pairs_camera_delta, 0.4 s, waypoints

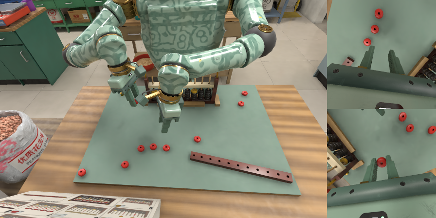R -100 -31 624, 23 72 65, -38 68 -62, 22. L 0 51 591, -14 70 70, -20 -71 68, 35. Base. Camera 563, -8 -68 -73

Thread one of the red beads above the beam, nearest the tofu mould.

R: position x=+37 y=-92 z=+16 rotation rx=+0.7 ry=-1.4 rz=-1.5 grip=-22 | L: position x=+4 y=+50 z=-13 rotation rx=-1.4 ry=-4.8 rz=-0.7 | base forward=+0 left=+0 turn_left=+0.0
